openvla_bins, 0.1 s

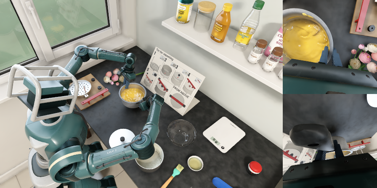R 10 72 1250, -35 17 92, -83 40 -39, 25. L -105 -56 1357, -19 76 62, -58 -59 56, 14. Base. Camera 1091, 1 -67 -75

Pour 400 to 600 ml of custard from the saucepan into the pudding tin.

128 127 127 128 128 128 0 128 128 128 128 128 128 0 128 128 128
